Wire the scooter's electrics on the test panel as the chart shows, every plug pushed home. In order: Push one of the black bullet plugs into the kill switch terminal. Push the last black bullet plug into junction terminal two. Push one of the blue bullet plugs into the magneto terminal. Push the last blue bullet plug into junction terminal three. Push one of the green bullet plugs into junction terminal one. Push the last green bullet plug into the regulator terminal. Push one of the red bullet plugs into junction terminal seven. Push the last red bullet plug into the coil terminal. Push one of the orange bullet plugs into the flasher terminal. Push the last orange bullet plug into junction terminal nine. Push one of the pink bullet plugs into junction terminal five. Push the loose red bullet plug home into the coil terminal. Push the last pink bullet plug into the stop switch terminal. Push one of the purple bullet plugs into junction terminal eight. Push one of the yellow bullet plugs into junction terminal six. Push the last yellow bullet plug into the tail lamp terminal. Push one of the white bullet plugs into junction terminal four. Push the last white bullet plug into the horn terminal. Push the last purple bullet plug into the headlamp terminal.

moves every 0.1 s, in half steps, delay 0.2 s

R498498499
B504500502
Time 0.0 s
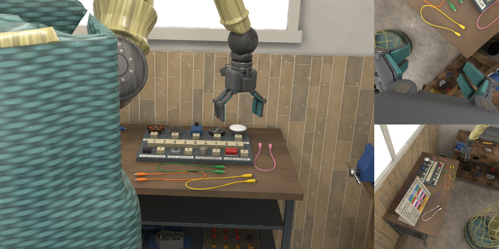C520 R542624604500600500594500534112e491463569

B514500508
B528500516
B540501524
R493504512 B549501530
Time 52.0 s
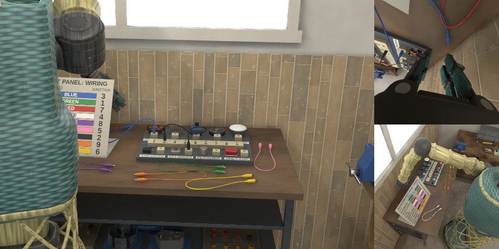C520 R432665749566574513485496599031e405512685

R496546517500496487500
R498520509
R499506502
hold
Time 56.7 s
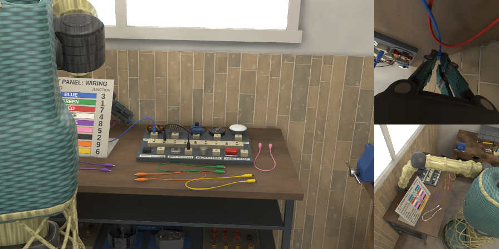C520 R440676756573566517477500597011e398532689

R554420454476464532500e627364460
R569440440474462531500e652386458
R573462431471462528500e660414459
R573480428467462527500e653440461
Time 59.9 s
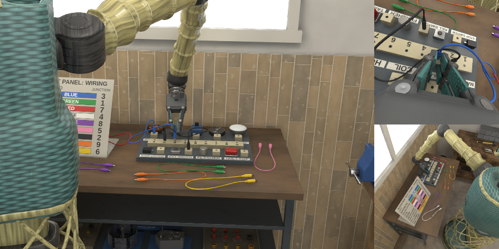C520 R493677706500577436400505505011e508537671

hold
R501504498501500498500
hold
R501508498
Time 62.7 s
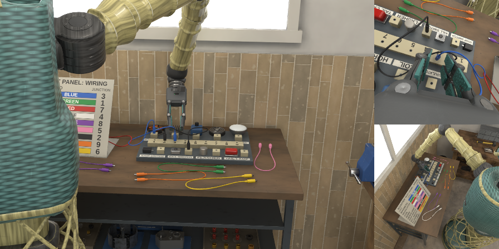C520 R494668707502578437400501497032e510533669

R505446497505448522500e519460469
R506446502503446521500e520466467
R507448504502446520500e520474470
R510452501500446518500e520476470
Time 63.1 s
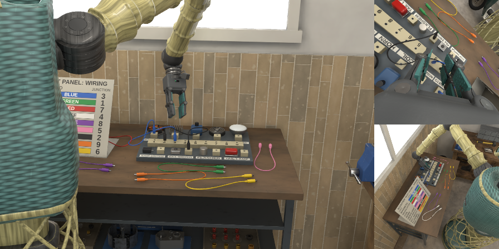C520 R495655706512582444409485460032e515522660

R513458497499446517500
R514464493497446516500
R514472486496446515500
R517476480494444513500
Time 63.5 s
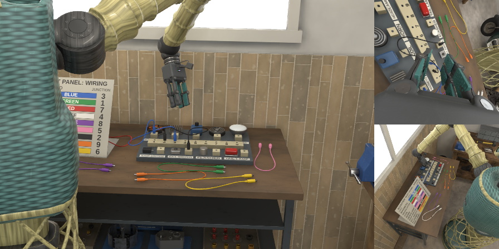C520 R497646706522585451436474427032e520517653

R518482476494444513500
R516486472493446512500
R516490469489444509500
R516494469488444508500
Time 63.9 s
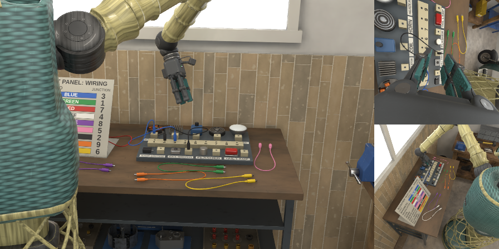C520 R501641701531586459475466409032e526514645

R516496469486446507500
R517498464486446507500
R515498463485444506500
R515498463483446504500
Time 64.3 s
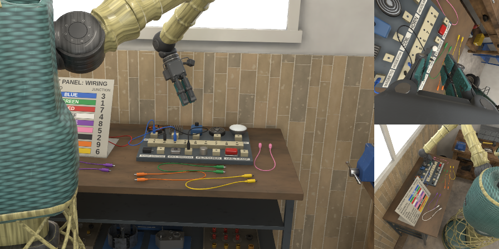C520 R505640695541585467516457411032e531513638

R515500463480446502500
R515500463479446500500
R515500463479448500500
R515500463477448499500
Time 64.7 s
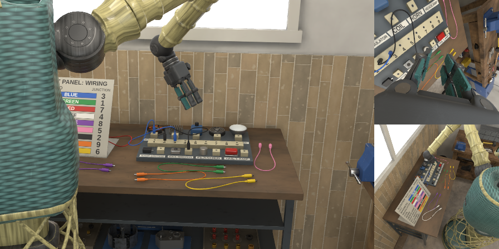C520 R509640686551582475552448432032e534511632

R515500463476448498500
R515502466474448497500
R515506466474450494500
R514508465474450494500e482480509
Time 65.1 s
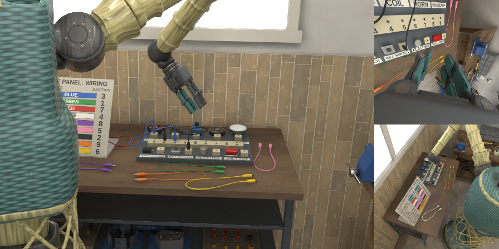C520 R512640679559579483572439467032e534507628

R515510463471452494500e480482512
R515512463470452493500e476486519
R514516468469452490500e472490531
R512520471468454489500e467494540
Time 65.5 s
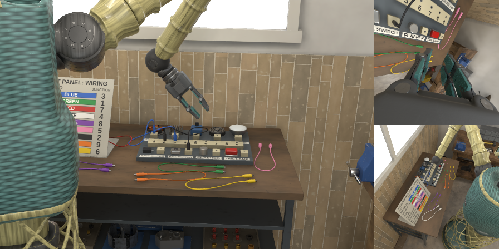C520 R516643671568573491574433510032e530502630

R512524471466456487500e465502549
R512526473465458486500e462508554
R511530475465458486500e457516563
R508534478462458486500e454524568
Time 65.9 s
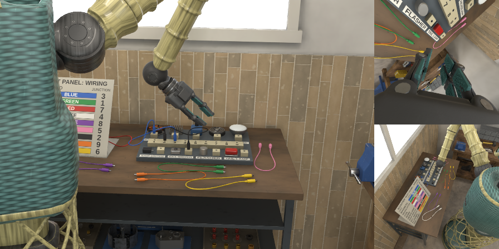C520 R519647664575566499557435550032e523501638

R505534481463460485500e450532573
R506534484462462484500e446540574
R504536485460462482500e440546578
R503538487460464482500e435556578
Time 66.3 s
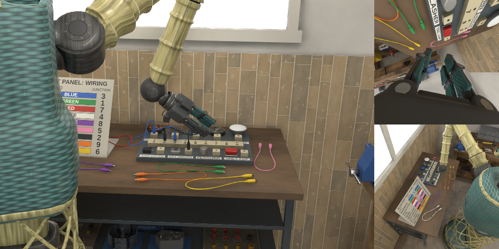C520 R521655660582557506530449581032e513507653

R502540488459466481500e430562577
R501542490460466479500e429570576
R499550492460468479500e426586573
R501558493461474481500
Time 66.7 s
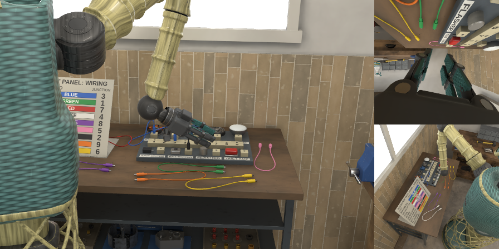C520 R522664657587548512500476597032e499519671

R501558496475484487500e428586555
R500548497491494495500e434564541
R498526499497498500500e462532520
Re485508506
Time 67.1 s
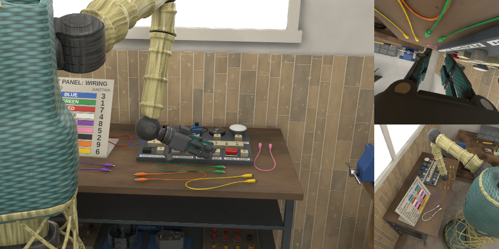C520 R522676656590540517482500598032e483538686

hold
R498498499
hold
hold
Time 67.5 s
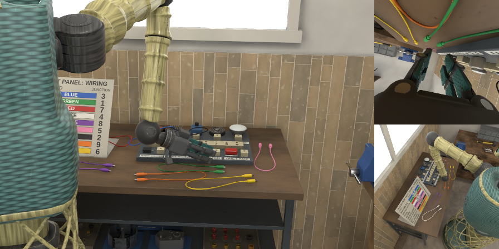C520 R522678656590541517481500598032e477542689

hold
R497500500
hold
hold
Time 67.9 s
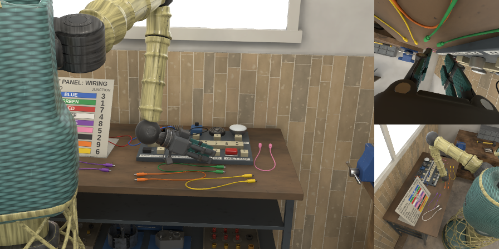C520 R522678656590541517482500598032e477542688

R500498500
hold
R507502501500496500494
R522510505500488500500
R532518509500484500500
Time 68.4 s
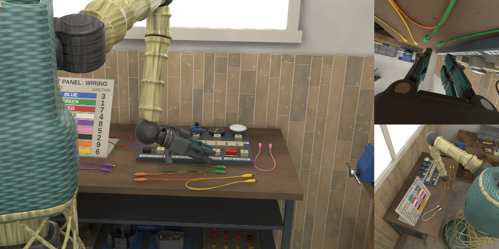C520 R522678656590541517481500598032e477542689

R535520508500482500500e472536515
R530520507501486498500e463536519
R516522506e480532512
R507520501
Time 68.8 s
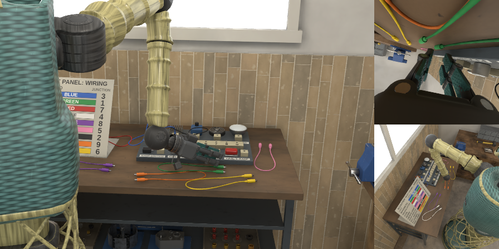C520 R529682658587541528470500595026e475547690

R503514500
R503508500
hold
hold
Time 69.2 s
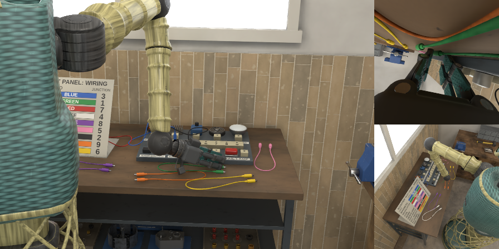C520 R531686659587540529469500595026e472553692

R498500499499500502490
R498500499499500502490
R498500499500500500477
hold
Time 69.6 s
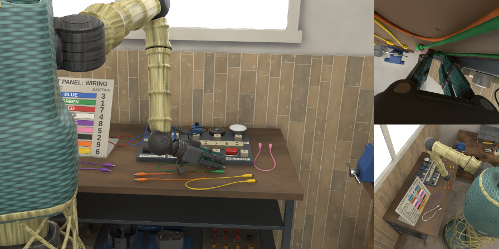C520 R531686659587541529469500595017e473553692

hold
hold
hold
hold
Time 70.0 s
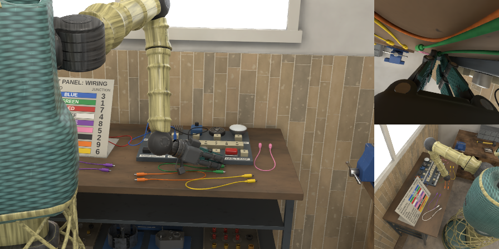C520 R531686659587541529469500595010e472553692

hold
hold
R501500498
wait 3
R498474499
R498446499
R492416504503506505500e438410506
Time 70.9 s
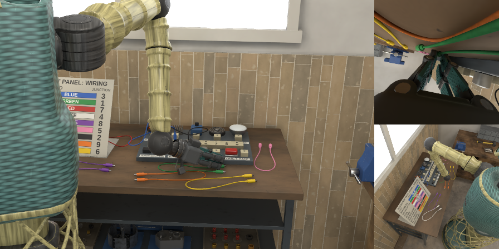C520 R531686659587541529469500595010e473553692

R484396510507514511500e377390509
R469394518512528520500e360366495
R457406527517540527500e369356476
R445426535522544529500e392364461
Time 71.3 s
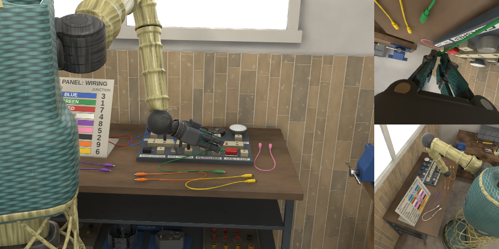C520 R529667660585546525475495597010e459536692

R437446541526544532500e433374449
R430464546527542530500e468390447
R425478549530542530500e489410451
R423488548530540530500e502428457
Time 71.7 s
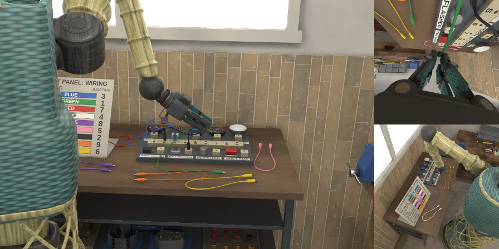C520 R517652668579561508509475596010e438507685

R426494548532540530500e537434456
R429498545532538530500e566442456
R433500543533538533500
R434500541533536533500
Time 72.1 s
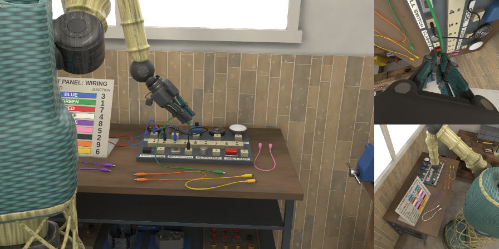C520 R501650678566575503543460581010e439490675

R435502540533536533500
R437506538534536534500e605482462
R442512535534534534500e629498462
R449522530531532534500e646518463
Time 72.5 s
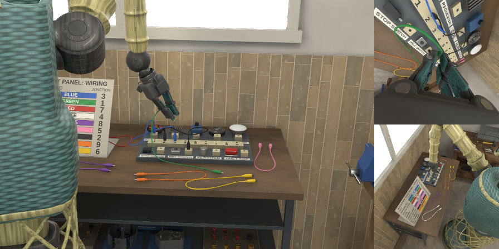C520 R487650687548587507572456554010e453481667

R454528527530532536500e646536466
R461536525532530537500e637550471
R466546519530530538500e637570474
R477550512529528537500e646586466
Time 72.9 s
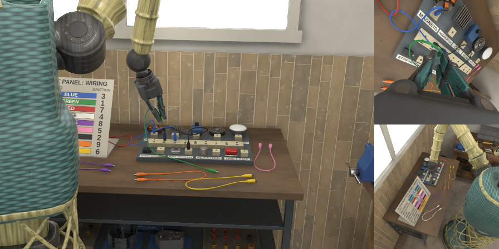C520 R477655693529594519591467525010e481484659

R488550508527526536500e648596454
R495550503524522533500e639602449
R497548500518516525500e615598453
R498538499513510516500
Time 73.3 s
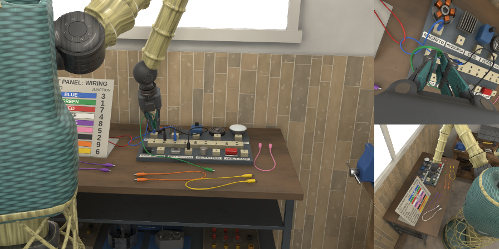C520 R473666695509594534599490501010e509500653

R498520499
hold
hold
hold
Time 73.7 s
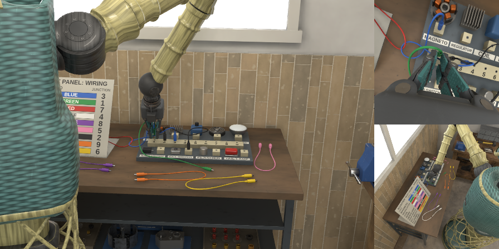C520 R473673695502591541600500494010e526516645

hold
hold
hold
hold
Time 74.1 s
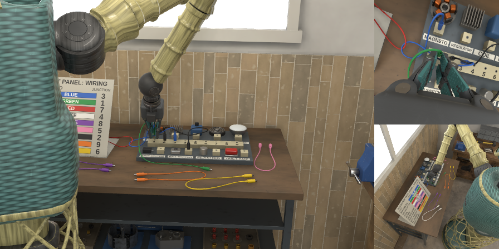C520 R473673695502591541600500494010e526516645

R497508500
R494516501
R496516502
R498512499
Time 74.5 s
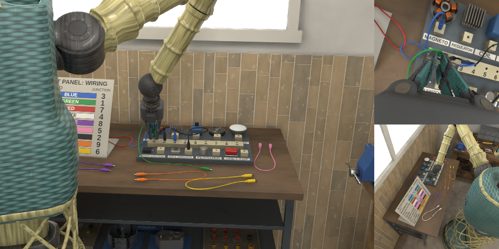C520 R473674695503591541600500494010e526517646

R498510499
R498514499
R498516499
R498518499
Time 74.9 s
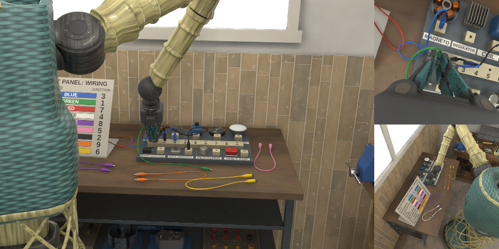C520 R472676696503591541600500494010e527520647

R498520499
R500518500
hold
hold
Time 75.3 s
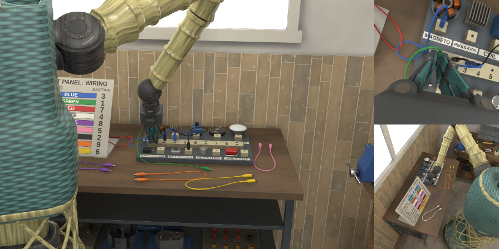C520 R472678695503591542600499494010e528523647

R500508500
R500502500496500502515
hold
R498502499
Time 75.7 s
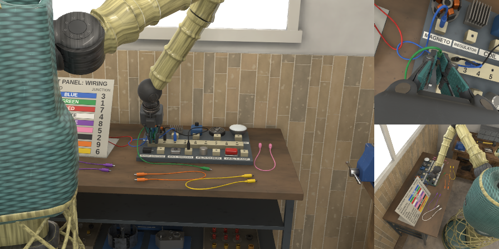C520 R472678695503591542600500494010e528523647

hold
hold
hold
R500498500
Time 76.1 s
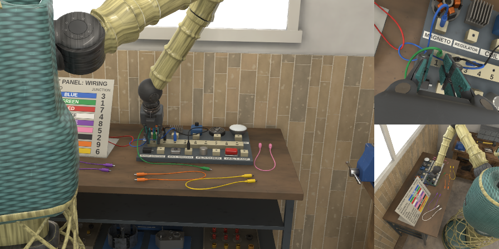C520 R472678695502591541600500494026e527522647

hold
hold
R498476493500500500506
R499450489500498500500
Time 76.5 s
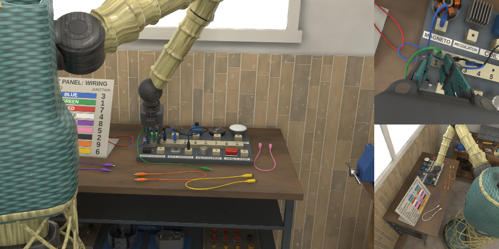C520 R472678695502591541600500494026e527522647

R501428483499496504500e478414474
R505418478498494509500e467392465
R508424481496488520500e490408440
R511442483493480533500
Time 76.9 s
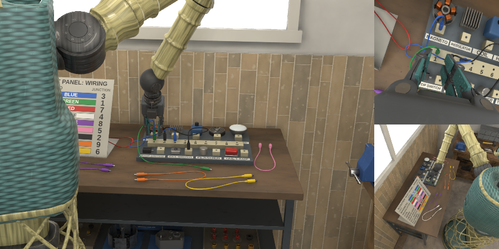C520 R473666693499591541600503496031e525511643

R520456485489474541500
R524464486488470542500
R523464488484468541500
R521462484481466539500
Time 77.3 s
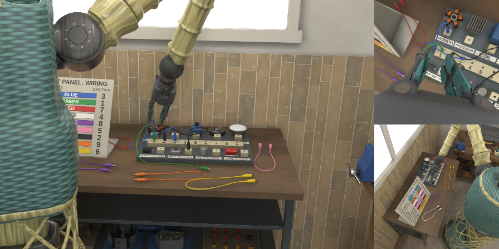C520 R476654689470589533595528511032e527497628

R525462482479462535500
R531468479477460530500
R536472478474458525500
R542478478471458520500
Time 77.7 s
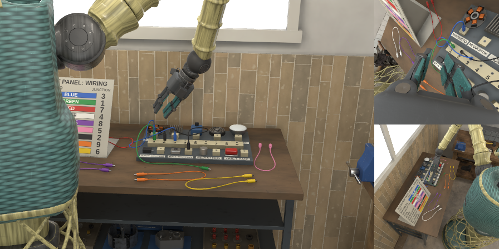C520 R482646685441580510579555528032e528494624

R545484475469456516500e465518567
R547488472470454508500
R547492472469454500500
R547496469470454493500
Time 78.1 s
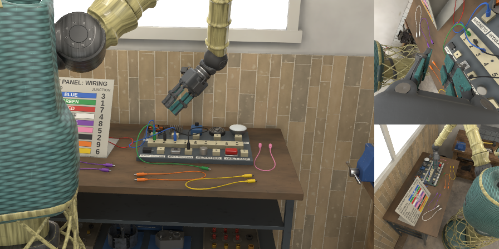C520 R492642679433570473560571537032e522496634

R548500467473454485500
R551502467474454478500
R544502469480462478500
R532502477488472480500
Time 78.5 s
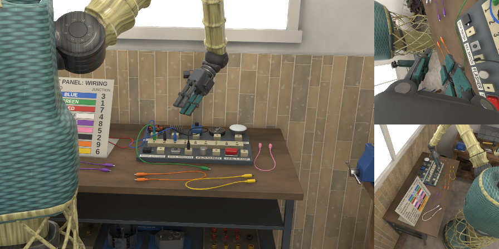C520 R503641673453564440552576540032e511499649

R520500485493484486500
R508500494
hold
R500500500501498498500
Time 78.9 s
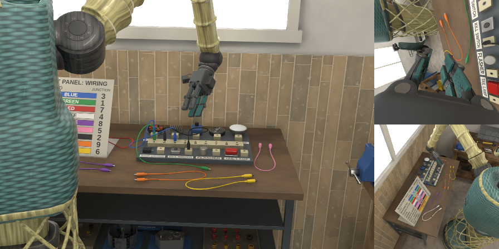C520 R509641669471563428554573542032e499498659

hold
hold
R497504497505496491500
R497510495510490482500
